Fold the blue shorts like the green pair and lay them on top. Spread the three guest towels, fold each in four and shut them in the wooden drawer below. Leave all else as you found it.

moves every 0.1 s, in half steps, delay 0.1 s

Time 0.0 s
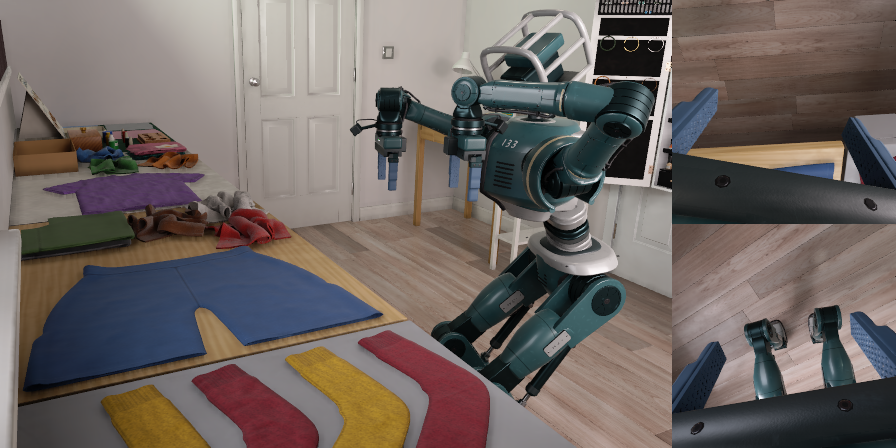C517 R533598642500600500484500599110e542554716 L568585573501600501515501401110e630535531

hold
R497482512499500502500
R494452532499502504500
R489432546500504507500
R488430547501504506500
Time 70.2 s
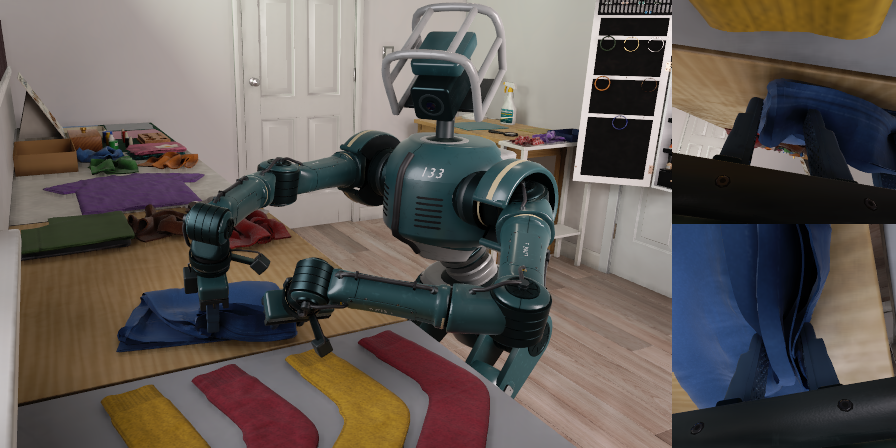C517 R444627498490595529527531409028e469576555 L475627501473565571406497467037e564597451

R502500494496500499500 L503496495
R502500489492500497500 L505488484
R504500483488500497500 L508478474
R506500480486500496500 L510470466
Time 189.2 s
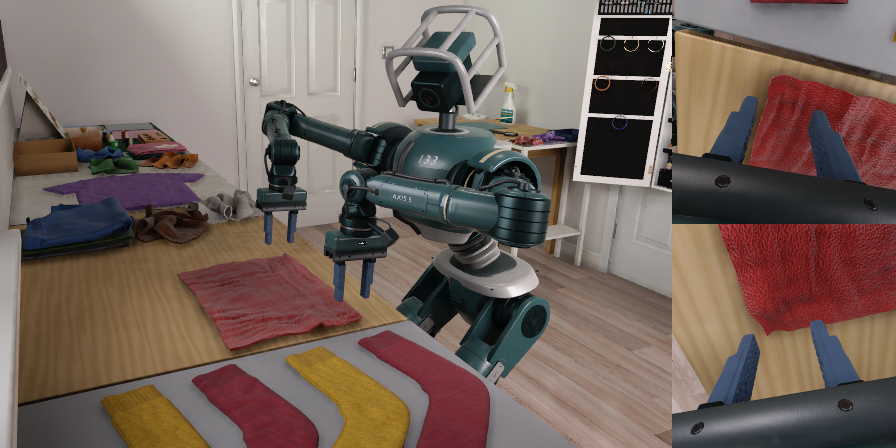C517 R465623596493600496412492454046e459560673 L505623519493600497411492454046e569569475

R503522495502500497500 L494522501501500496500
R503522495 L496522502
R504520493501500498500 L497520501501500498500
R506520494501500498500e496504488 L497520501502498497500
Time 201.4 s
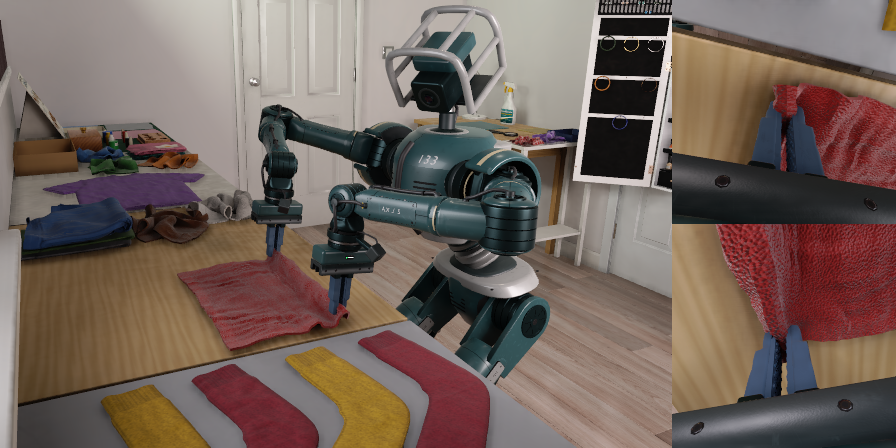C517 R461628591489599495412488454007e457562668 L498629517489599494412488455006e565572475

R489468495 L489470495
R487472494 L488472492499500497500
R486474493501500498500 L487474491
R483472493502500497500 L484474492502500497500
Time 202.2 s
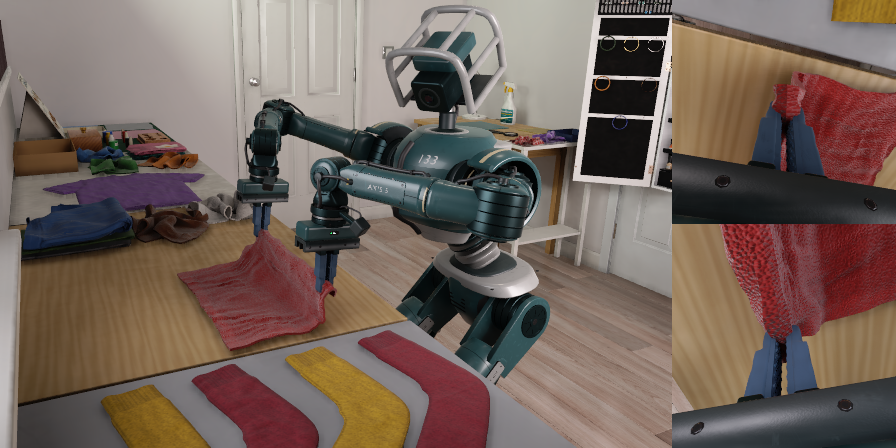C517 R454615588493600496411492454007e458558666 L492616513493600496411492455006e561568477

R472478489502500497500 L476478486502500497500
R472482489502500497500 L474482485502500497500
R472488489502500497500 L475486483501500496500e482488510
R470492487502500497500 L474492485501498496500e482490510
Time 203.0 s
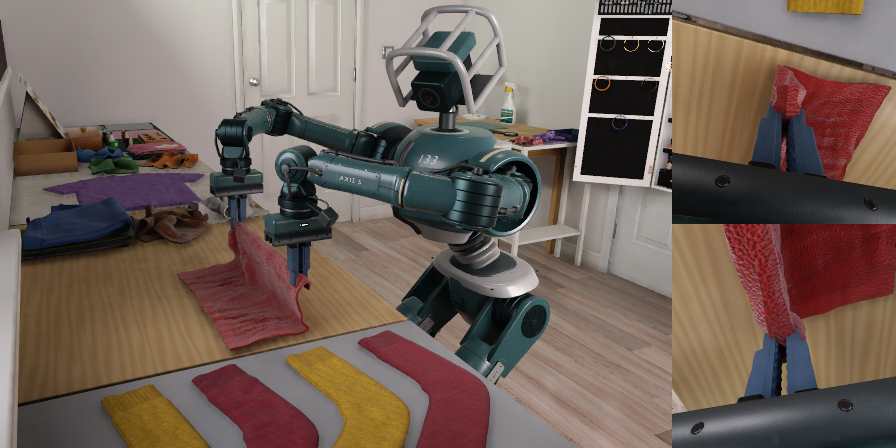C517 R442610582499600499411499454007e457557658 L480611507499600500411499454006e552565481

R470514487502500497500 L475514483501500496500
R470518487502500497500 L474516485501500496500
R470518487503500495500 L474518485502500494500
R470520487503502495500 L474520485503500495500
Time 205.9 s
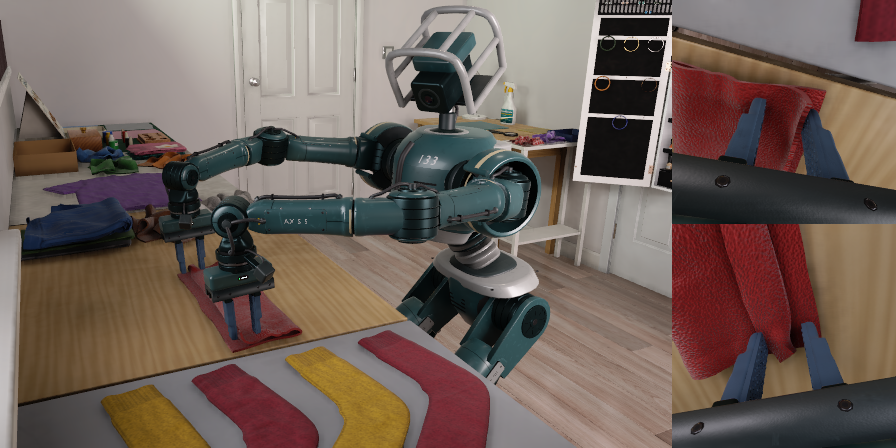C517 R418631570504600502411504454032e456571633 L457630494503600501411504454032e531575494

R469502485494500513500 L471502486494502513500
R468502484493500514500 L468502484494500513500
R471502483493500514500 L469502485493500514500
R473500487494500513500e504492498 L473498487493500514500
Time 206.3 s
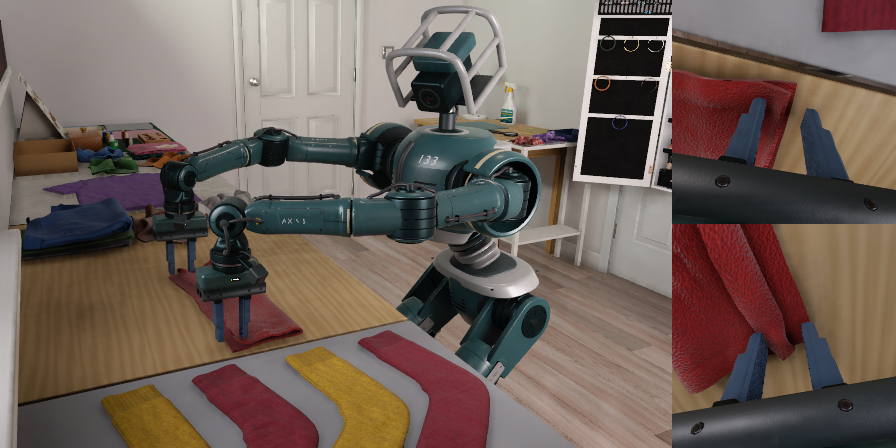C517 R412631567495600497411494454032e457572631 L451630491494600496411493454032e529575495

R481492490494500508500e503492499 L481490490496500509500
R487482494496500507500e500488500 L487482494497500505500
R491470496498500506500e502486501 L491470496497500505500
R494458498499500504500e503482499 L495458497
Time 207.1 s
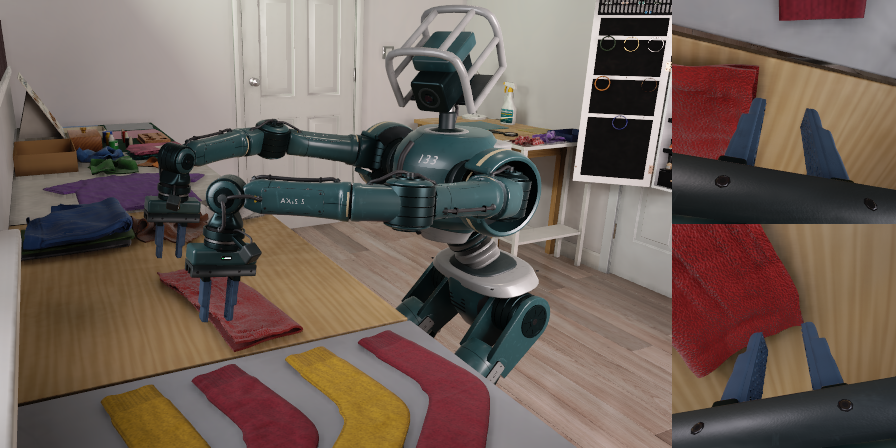C517 R407619564487599493412485455032e458566630 L446618489486599492412484455032e529570497

R529448514504500493500 L531448515503500492500
R532450516503500492500 L532450516504500493500
R522468510 L522470510
hold
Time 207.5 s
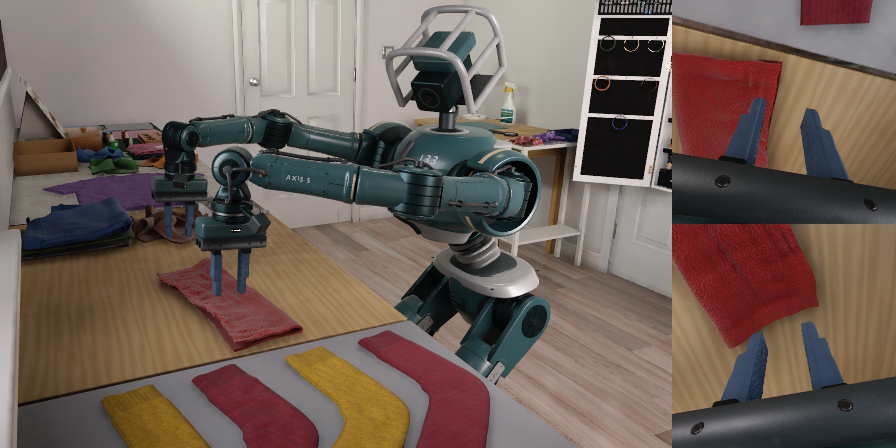C517 R414608568492600496412491454032e458561633 L453607492492600495411490455032e532565495

hold
hold
hold
hold
B502502501
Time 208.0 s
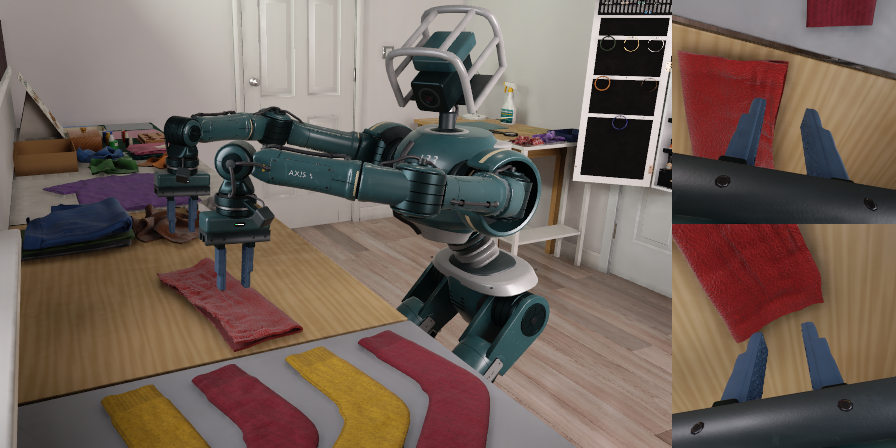C517 R415607568493600496412492454032e458560634 L454606493492600495411491454032e532564495

B506508503
L498500499 B512516507
B518523510
B522528512
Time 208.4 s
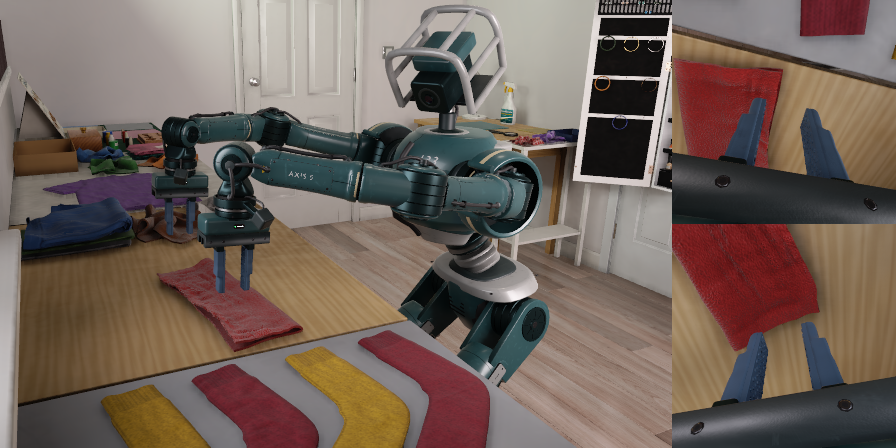C517 R414607563493600496412492453032e457560629 L454606488492600495412491454032e532564490

B524530513
R500500500 B522529513
B519525511
B514518508
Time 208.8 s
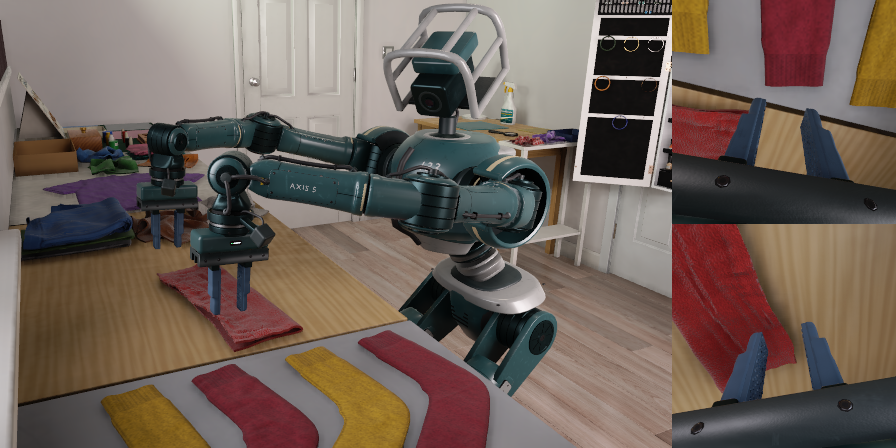C517 R413607540493600496414492450032e454560608 L456606467492600495414491450032e534564473

B508510504
hold
hold
hold
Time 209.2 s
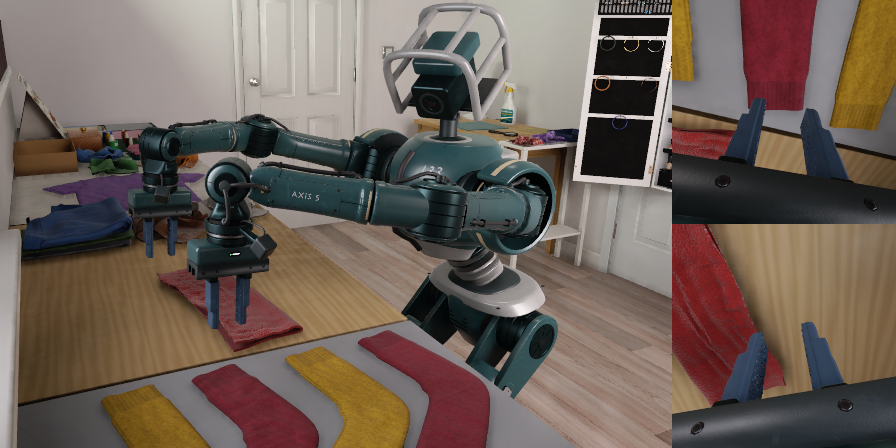C517 R413607531493600496415492448032e453560600 L457606459492600495415491449032e535564466

hold
hold
hold
R501504513501514498503 L512496500
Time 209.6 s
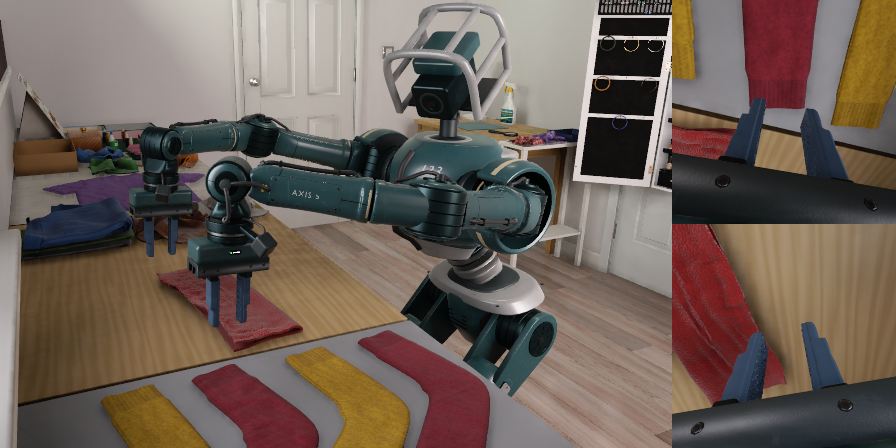C517 R413607532493600495415492449032e453560600 L457606459492600495415491449032e535564466

R502508526499530497500 L526494500501502498503
R502510530499534497500 L531492501
R502510530499534497500 L531492501501500498500
R502510530499534497500 L531492501502500497500
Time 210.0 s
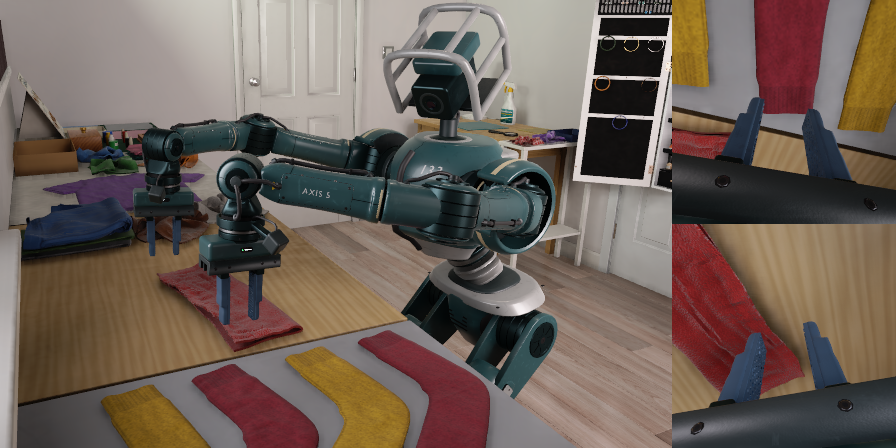C517 R413609537494600497406493467035e451560605 L462605459493600495414492450035e539564463

R503510528498534496503 L531490501502502497500
R503510528499534494500 L529490500
R503510528501534496500e498496525 L529492500501502498503
R503510528501534496500e500494526 L529494500
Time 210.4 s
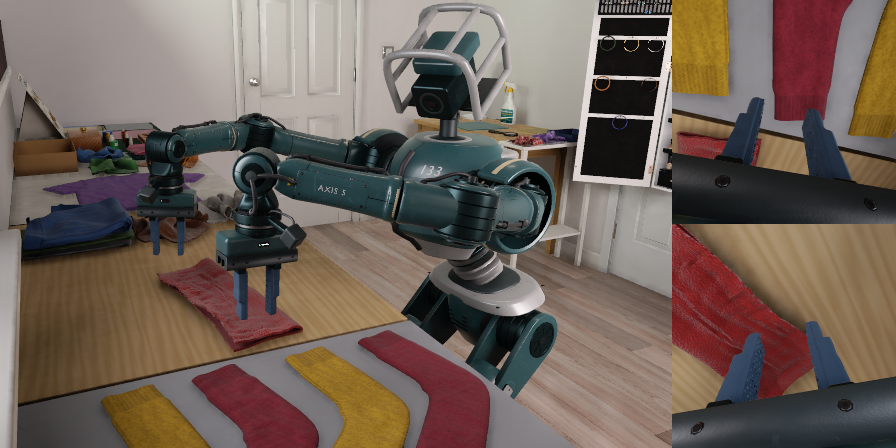C517 R414611543497600497400496494038e450561612 L469603460495600497413494450035e545563460

R502510530499534497503 L531494501501502498500
R502510530499534497500 L529492503
R503508528501534496500 L528492502502500497500
R503510528501534496500 L529492500
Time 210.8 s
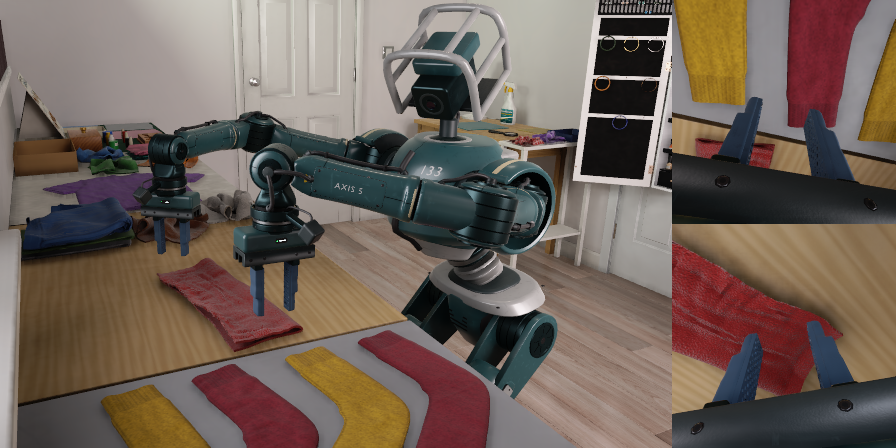C517 R414613550498600497402499520041e449560618 L475601460496600497413495451038e550563457

R502510530499534497503 L529492500501502498504
R503510528499534497500 L531490501501502498500e525492490
R503510528499534497500 L531492501502502497500e524492492
R503510528501534496500 L531494501
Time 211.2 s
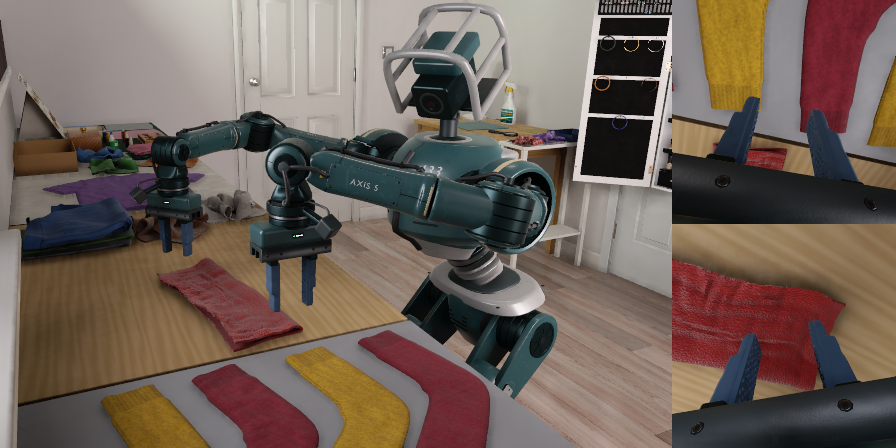C517 R415615556500600497411502545044e449561624 L482599460497600498412497452042e556562454

R502510530499534494503 L529494500
R502510530498534496500e503496528 L529490500501502498500
R502510530499534497500 L529490503502502497504
R503508528499532497500 L529492503
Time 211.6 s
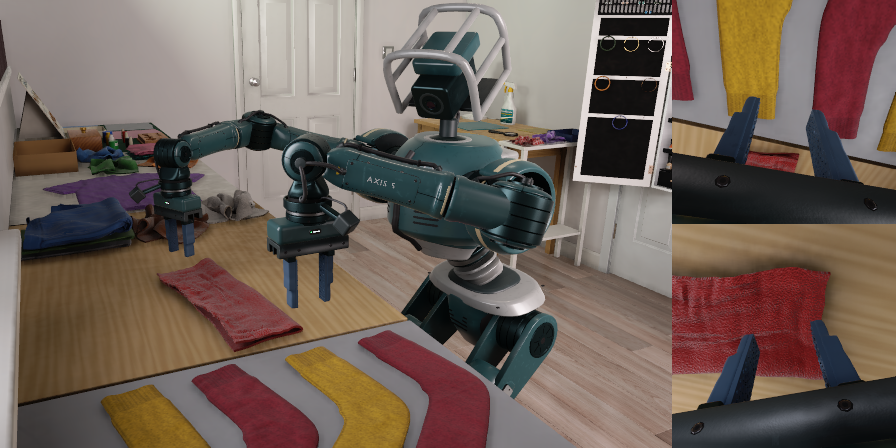C517 R415618563502600496426505567047e449562631 L488598460499600499412499453042e561562453

R501510527501532496500 L529494500501500498500
R502506516499520497500 L517496499
hold
hold
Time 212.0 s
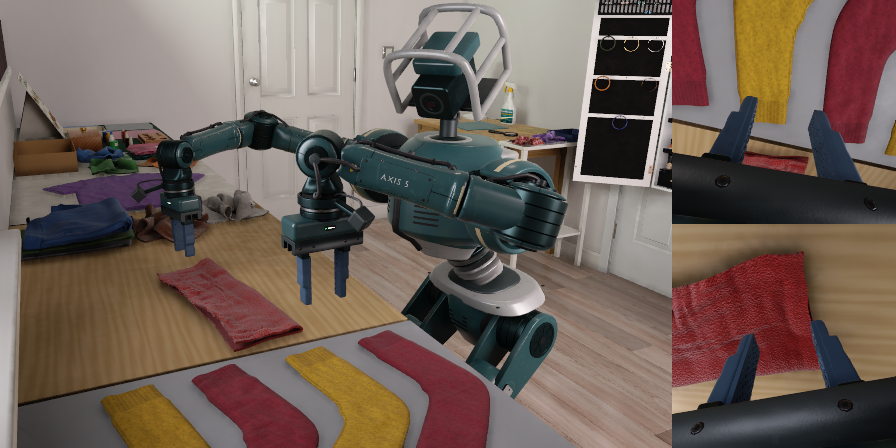C517 R415619567504600495440506579047e450562636 L493597460500600500411500453046e565562451

hold
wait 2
R499510502
R498520503500500500503
R498524503
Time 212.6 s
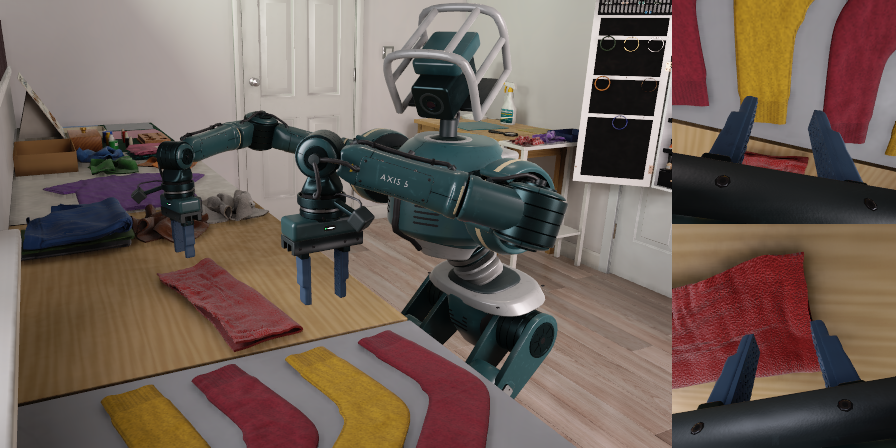C517 R415621567504600495439506579047e450562636 L493597460500600500411500453046e565562451

R498522503
R498522503
R498522503
R498522503
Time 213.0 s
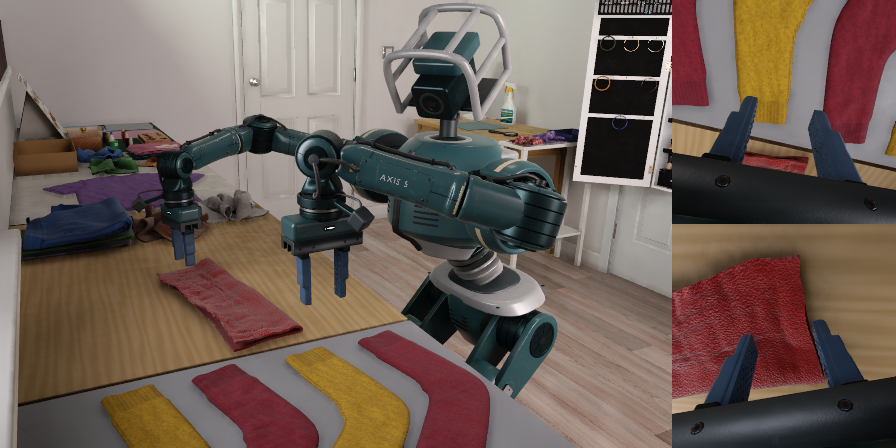C517 R415625568504600495439506579050e450565637 L493597460500600500411500453046e565562451

R498522503
R498522503
R499520502
R499512502
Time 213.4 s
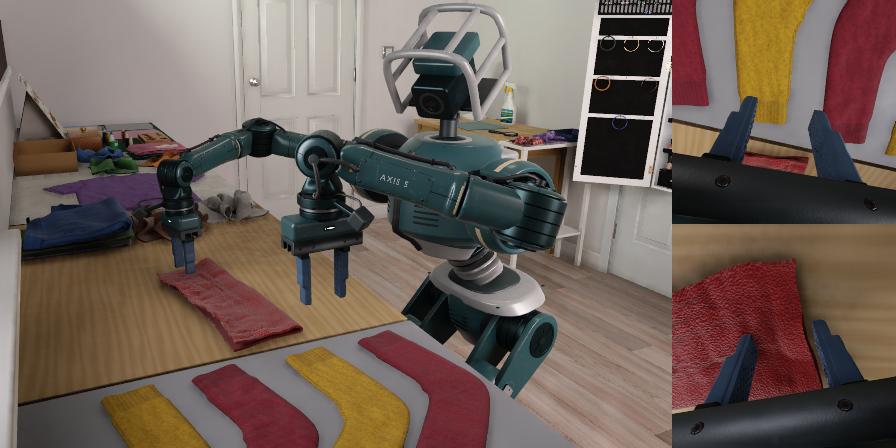C517 R414630569504600495439507579050e449567637 L493597460500600500411500453046e565562451

hold
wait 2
R500502500
R500506500
R501508498
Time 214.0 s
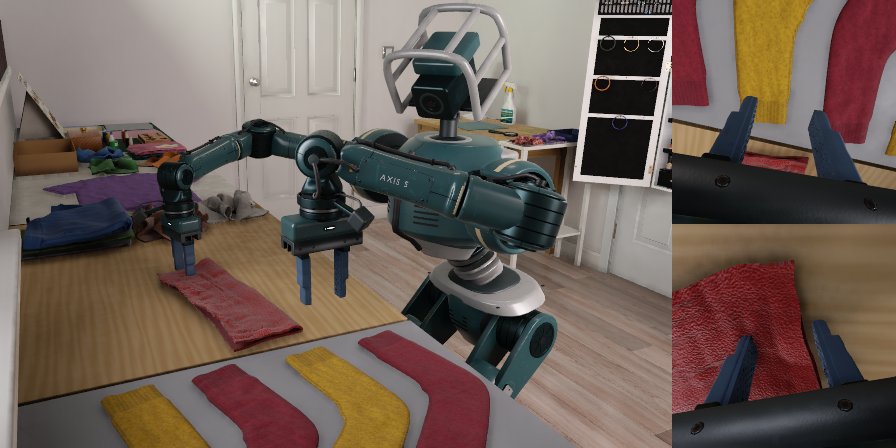C517 R414631569504600495439506579050e449568637 L493597460500600500411500453046e565562451

R501508498
R500508500
R500508500
R500510500
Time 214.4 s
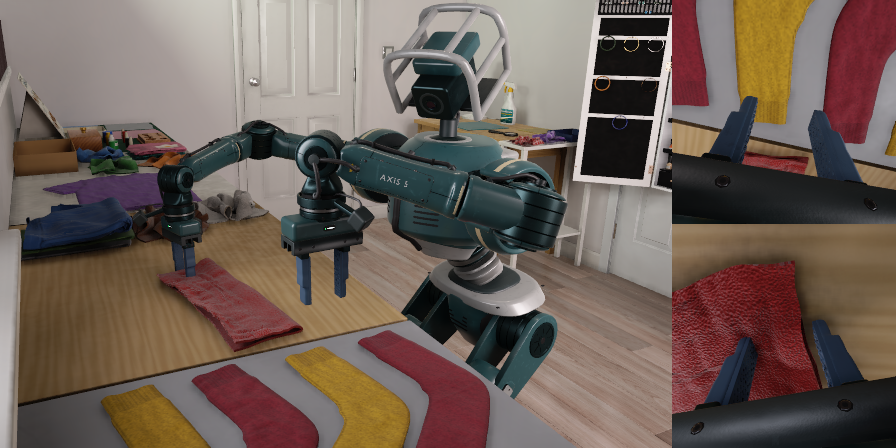C517 R414633569504600495439506579049e449568637 L493597460500600500411500453046e565562451

R500500500
hold
hold
hold
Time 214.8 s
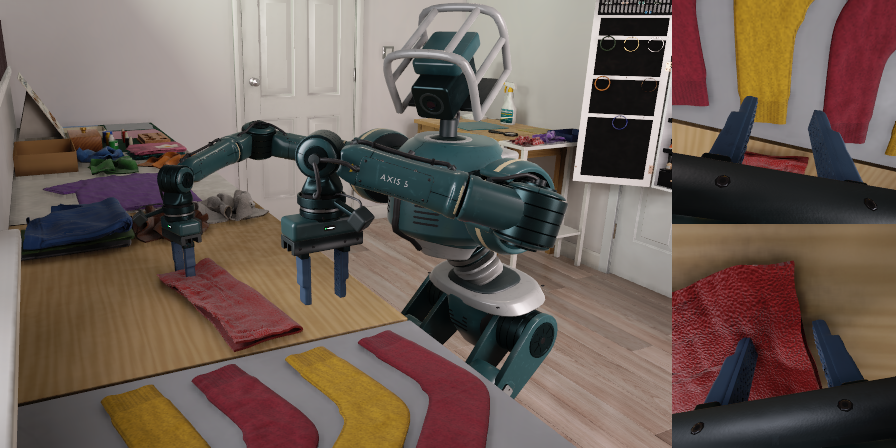C517 R414633569504600495439507579050e449569637 L493597460500600500411500453046e565562451

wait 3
R500504500
R500506500499500497500
R500506500
R500506500
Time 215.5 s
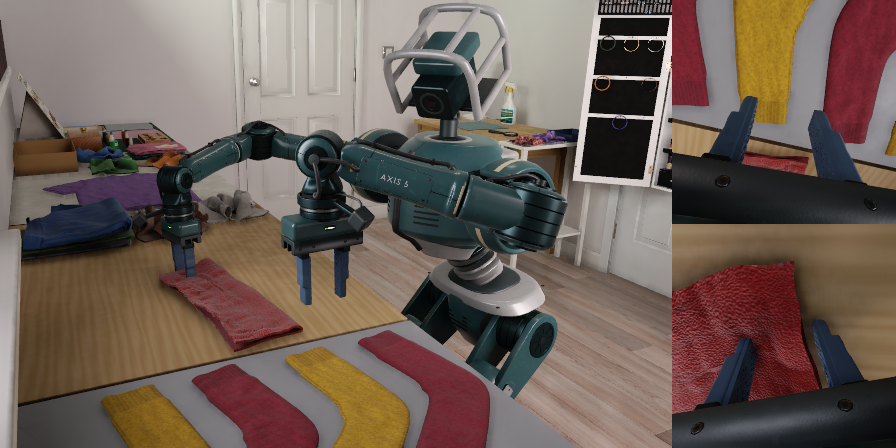C517 R414633569505600494440508579050e449569637 L493597460500600500411500453046e565562451

R500506500
R500508500
hold
R500508500500500500497
R501508498
R501508498500500500495
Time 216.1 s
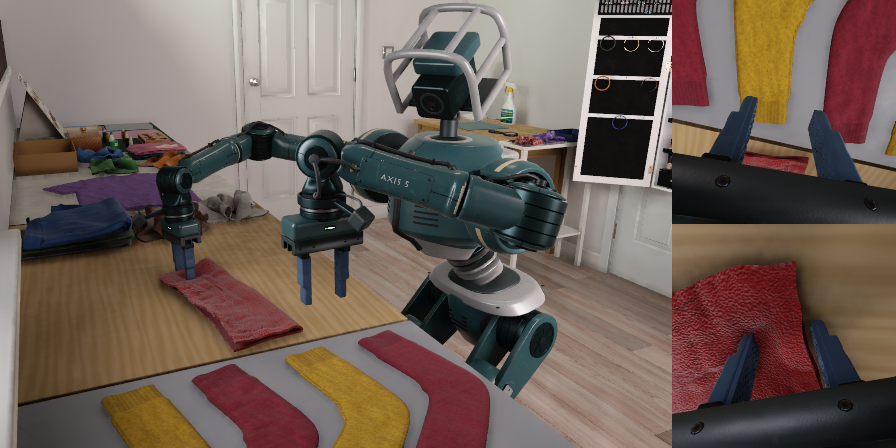C517 R414634568505600493439509579046e449569637 L493597460500600500411500453046e565562451

R502508497
R501508498500500500495
R502508497
R503510499500500500496
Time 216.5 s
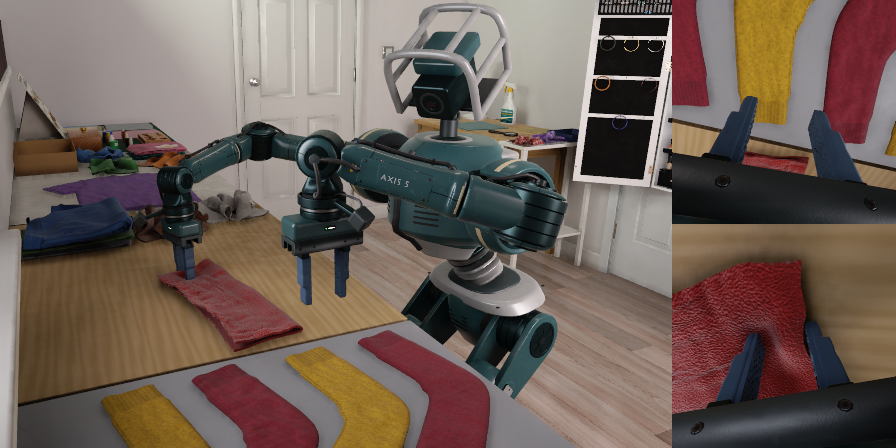C517 R415634568506600492439510579037e449569637 L493597460500600500411500453046e565562451

R504508498498500499500
R501508498499500497495
R502508497
R503508499500500500496
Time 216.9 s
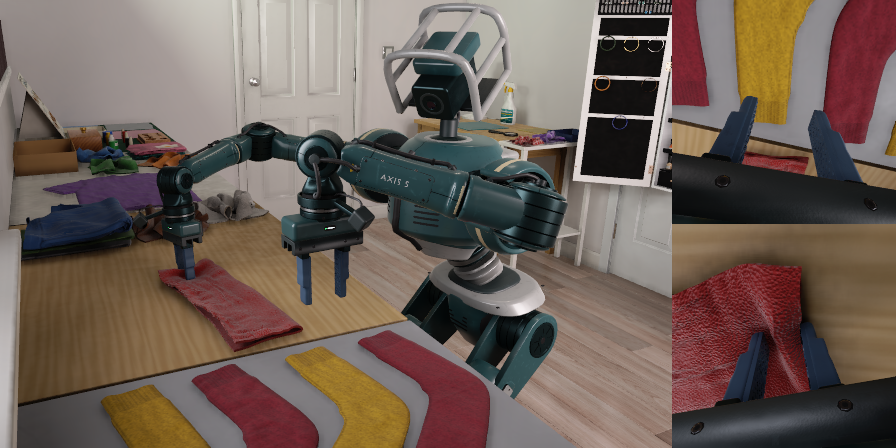C517 R416634567507599491440512579029e449570637 L493597460500600500411500453046e565562451

R504508498498500499500
R501508498498500496495
R504508498498500496500
R503508499497500498495
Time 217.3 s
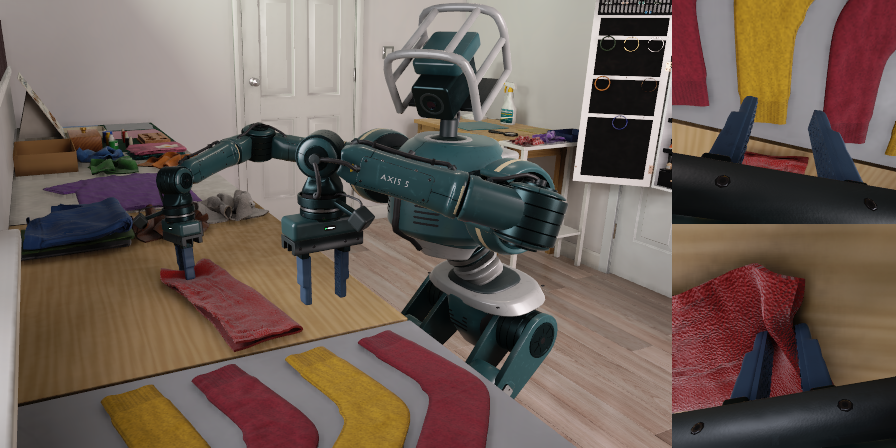C517 R416633566509599489440514579021e449570637 L493597460500600500411500453046e565562451

R504508498497500498500
R504508498498500496494
R504508498498500496500
R504508498498500496494
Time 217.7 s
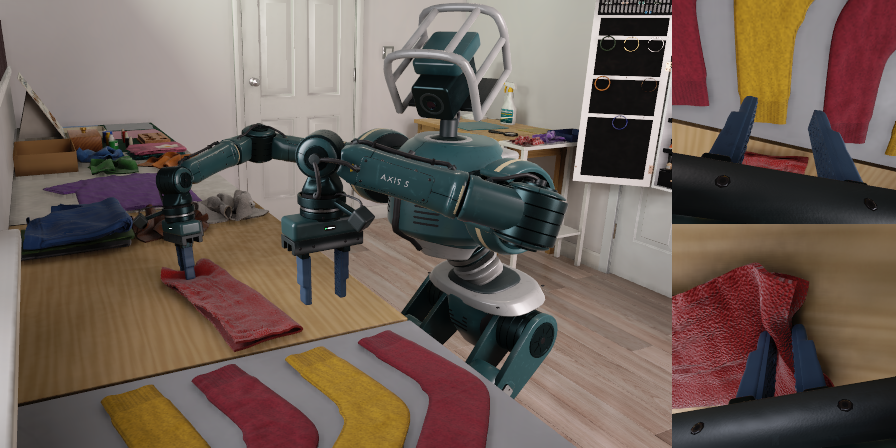C517 R417633565511598486440518578015e449571638 L493597460500600500411500453046e565562451

R504508498
R504508498500498500493
hold
R503510499503500499494
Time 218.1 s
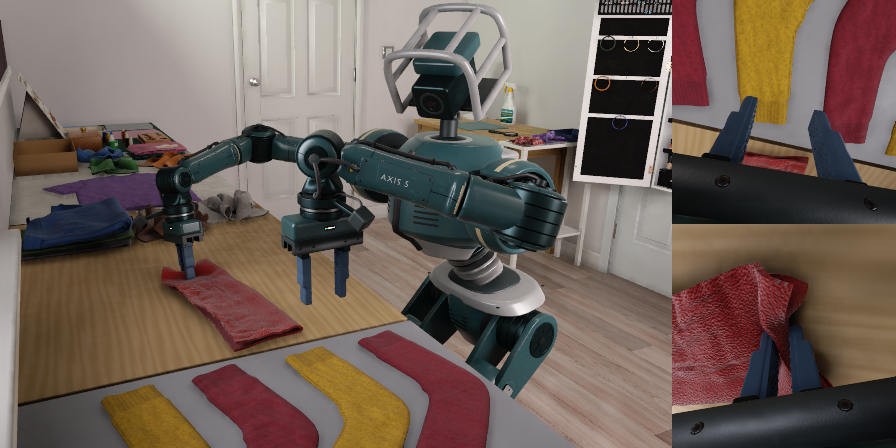C517 R417633565512598484440520578011e449571638 L493597460500600500411500453046e565562451

R503510499503500499494
R502508501500500500495
hold
hold
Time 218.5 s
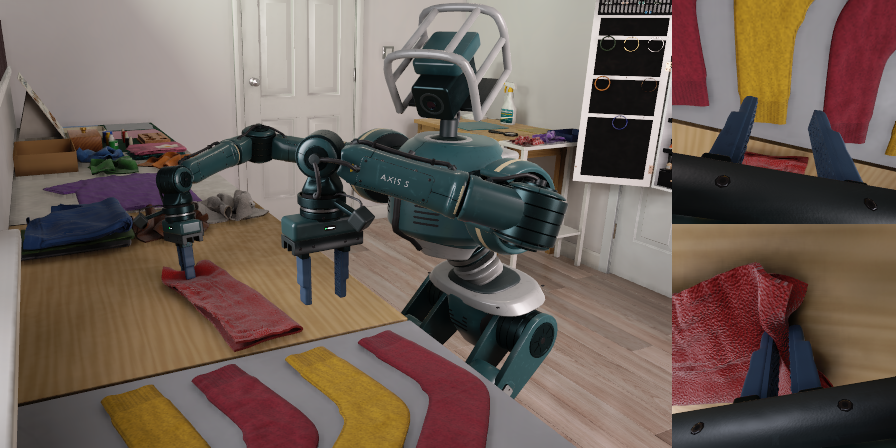C517 R417633565511598484440520578011e449571638 L493597460500600500411500453046e565562451

hold
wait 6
R503486495
R509472489503500499500
R512466486503500499495
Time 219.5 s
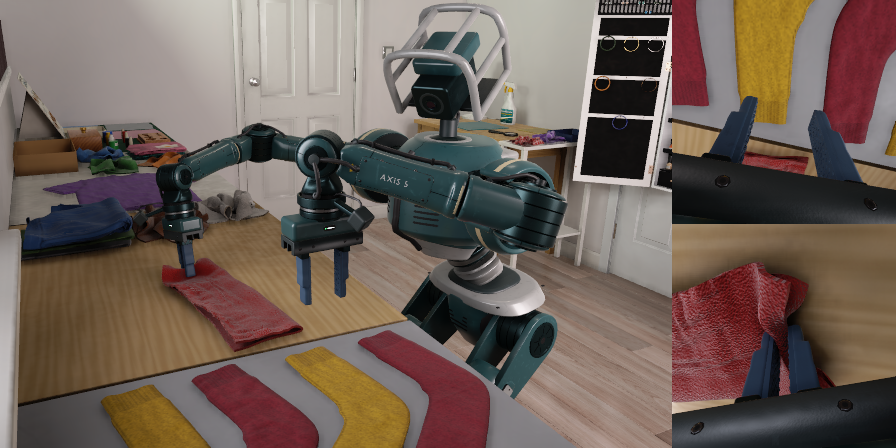C517 R418631564512598484440519578009e449571638 L493597460500600500411500453046e565562451

R510458485
R510456485
R511460483
R512462482502500501500
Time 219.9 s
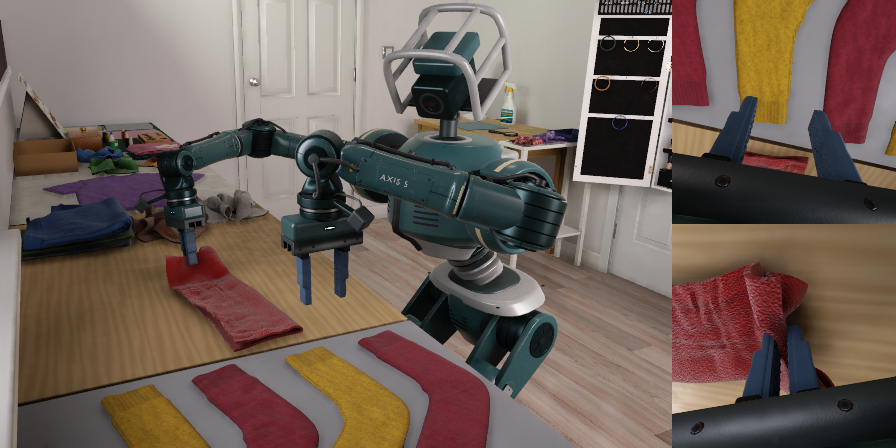C517 R420622561512598485440519578009e449567636 L493597460500600500411500453046e565562451

R512464482
R513464480503500502500e502474479
R514464478505502503500
R515462477507502504500
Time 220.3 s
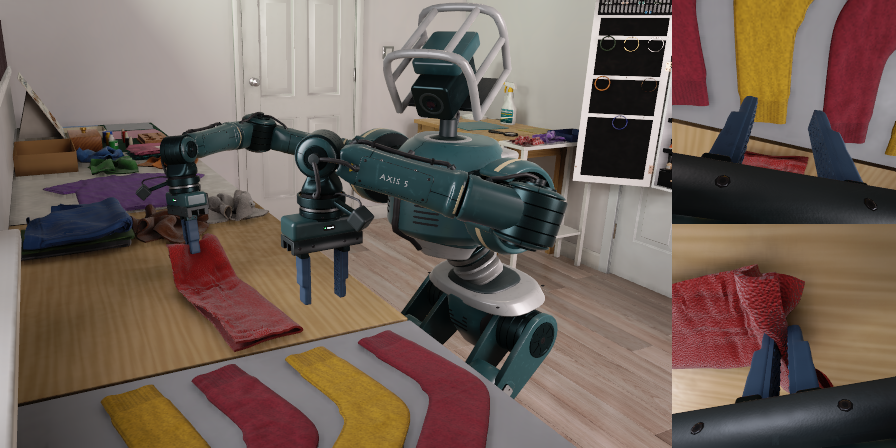C517 R423614557510599487440516579009e449563633 L493596460500600500411500454046e565562451

R517464475507500504500
R518462473505500503500
R519464474505502503500
R520466473507502504500
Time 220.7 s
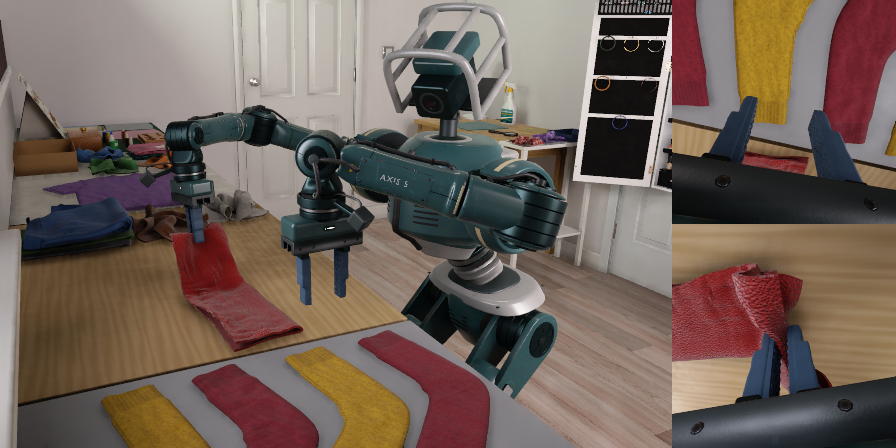C517 R427606551508599492440511579009e450558627 L493597460500600500411500453046e565562451

R519468472507500504500
R519470472507500504500
R521474471507500504500
R521480471507500504500e512478467
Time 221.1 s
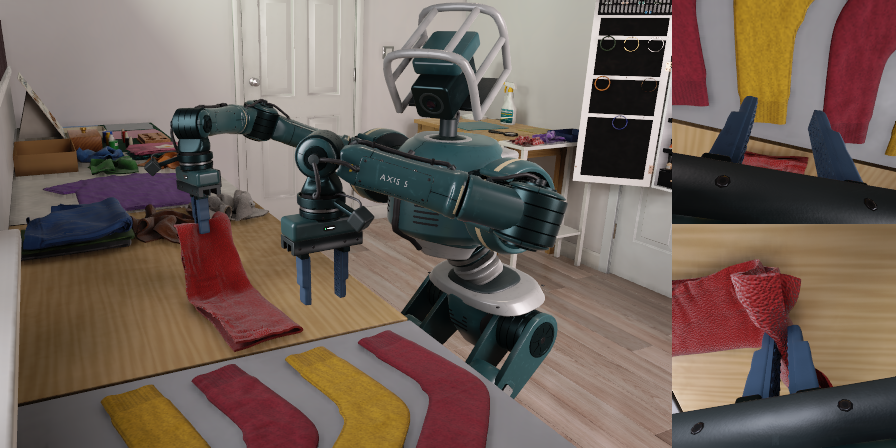C517 R432599545504600496441505580009e451554620 L493597460500600500411500453046e565562451

R521484471504500505500e512478467
R521488471504502505500
R520494473507502504500
R519502472508500506500
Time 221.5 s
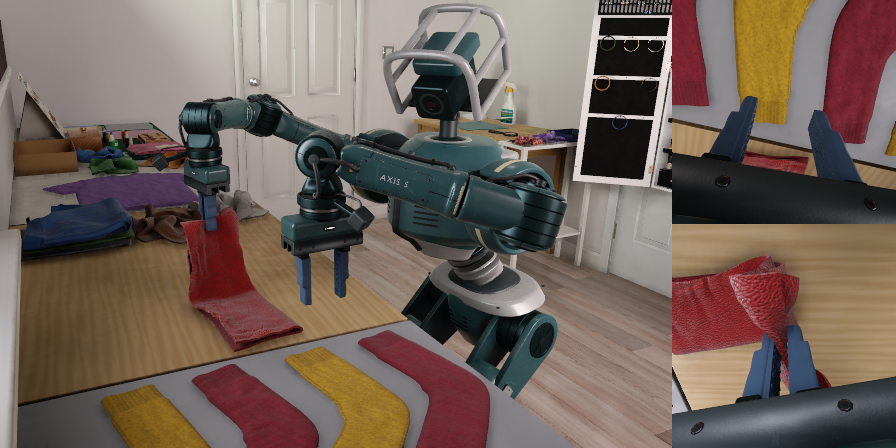C517 R437596539501600500441500581008e454550612 L493597460500600500411500453046e565562451

R520508470508500506500
R523512469508500506500
R521516471507500507500
R523522469507500507500
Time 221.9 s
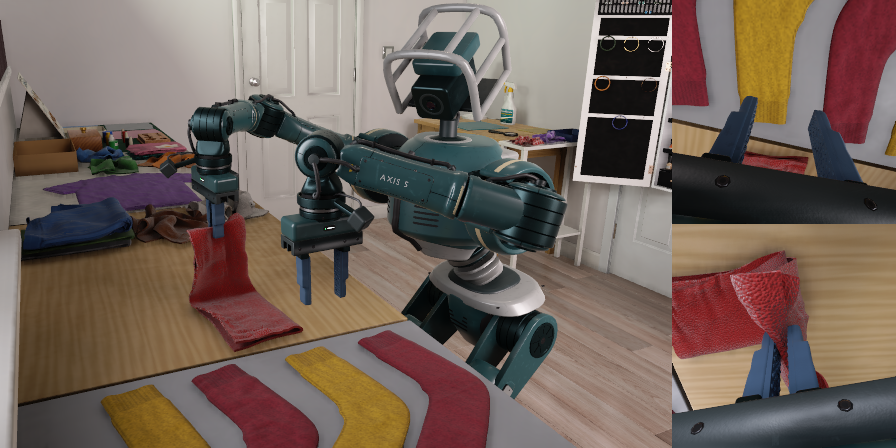C517 R442598532497600507441493581008e456549604 L493597460500600500411500453046e565562451

R523526469507502504500
R521526471507502504500
R521526471507500507500e515502459
R523528472507500507500e516502458
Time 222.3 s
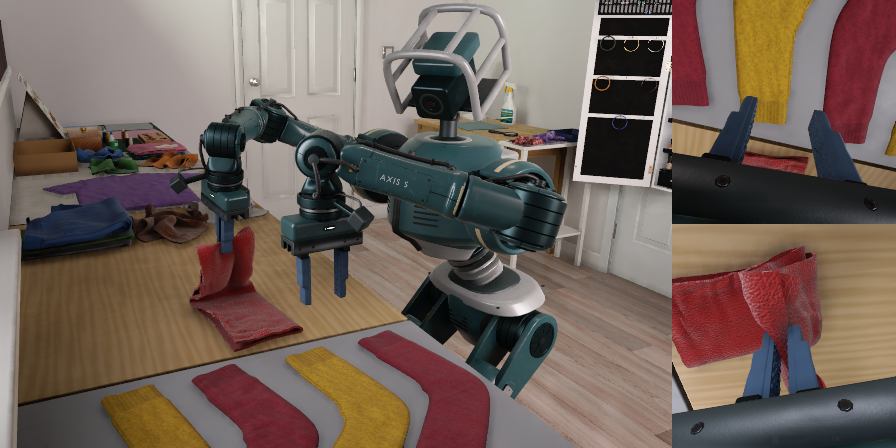C517 R446603526492599512442486580008e458550595 L493597460500600500411500453046e565562451

R521530471508500506500e516508461
R520530473508500506500
R519528474506500506500
R519526474504500505500
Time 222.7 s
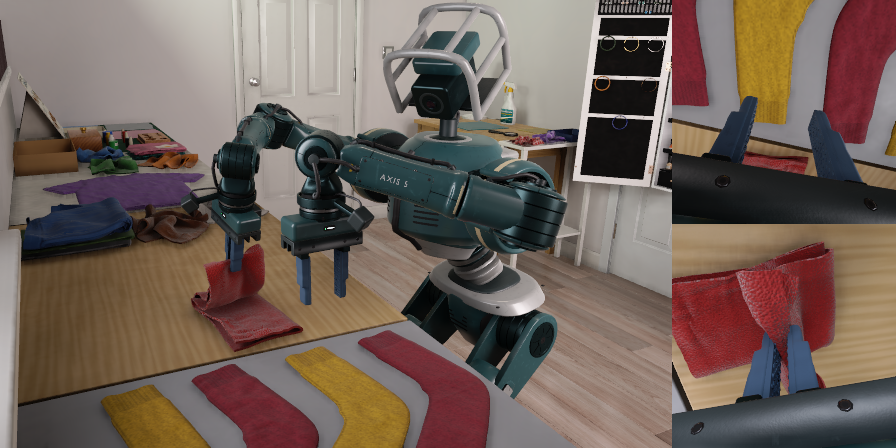C517 R451610519488598518443479580008e462552586 L493597460500600500411500453046e565562451

R519528474505500503500
R518530476505502503500
R517532478505502503500
R517532478503500502500
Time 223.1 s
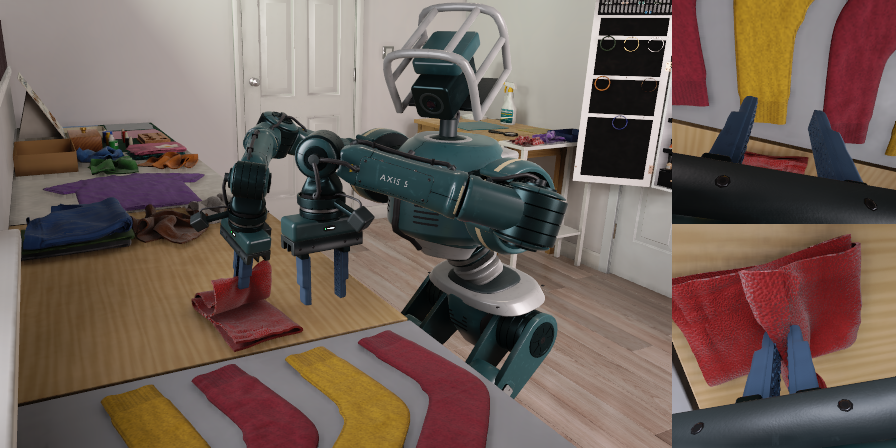C517 R455616514486597521445475579008e465555578 L493597460500600500411500453046e565562451

R517532478502500504500
R517534478504500505500
R516536479
R515536481503500502500e521520468
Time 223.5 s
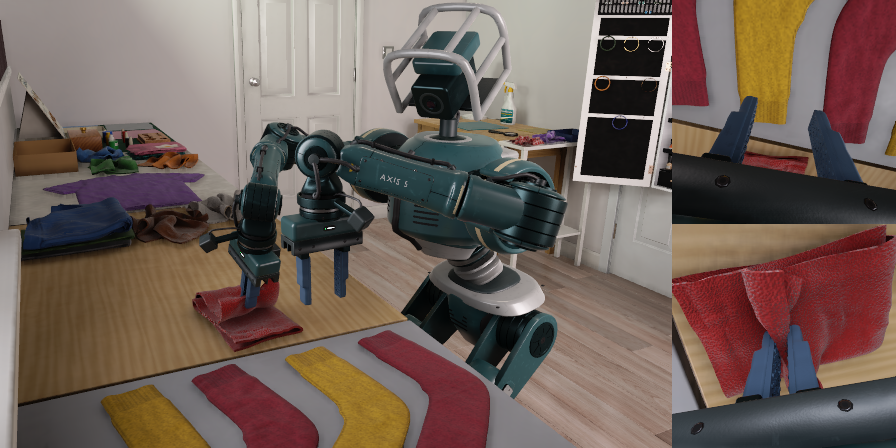C517 R459624509483596523445471579008e469560572 L493597460500600500411500453046e565562451

R514534483505500503500
R510522488
hold
hold
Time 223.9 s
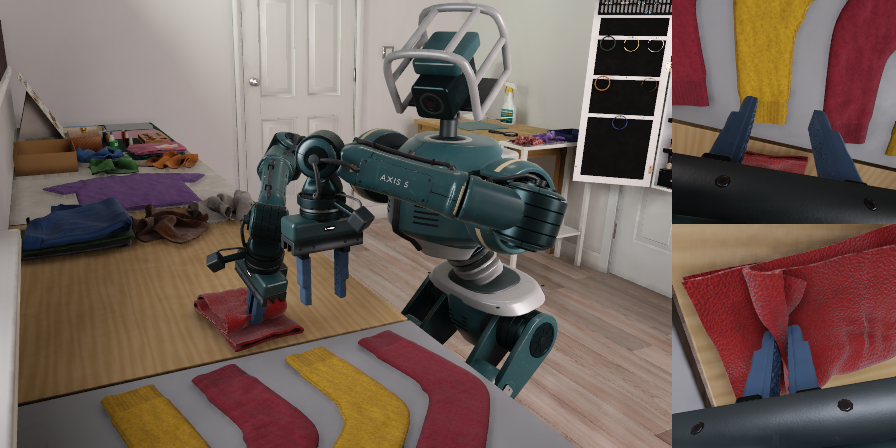C517 R462629506481595526446468578008e473565566 L493597460500600500411500453046e565562451

hold
R501498498500500500508
R501496498500500500510
R501496498498502499505
